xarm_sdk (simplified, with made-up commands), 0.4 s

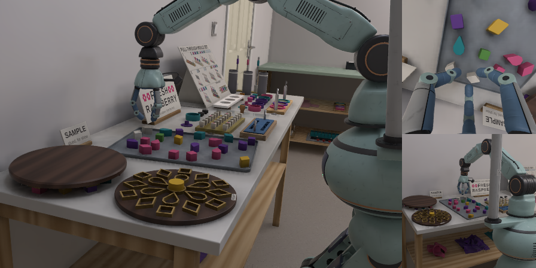R 610 102 77, -1 1 -100, -6 100 1, 34, tips 0 -25 147, 21 12 147, -22 12 147. Base. Camera -58 1112 365, 41 -87 -27, -89 -44 5
arm.set_servo_cartesian([610.0, 101.5, 77.3, 179.6, -0.7, -176.6])
arm.set_gripper_position(201)
arm.move_thumb(0.0, -25.1, 146.5)
arm.move_index(21.1, 12.3, 146.8)
arm.move_middle(-21.6, 12.3, 146.7)
base.move(0.0, 0.0, 0.0)

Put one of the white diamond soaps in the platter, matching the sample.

arm.set_servo_cartesian([641.5, 66.3, 51.6, 179.8, -0.4, -176.6])
arm.move_thumb(0.0, -24.9, 146.4)
arm.move_index(21.1, 12.6, 146.7)
arm.move_middle(-21.2, 12.7, 146.9)
base.move(-0.2, 0.1, 0.0)
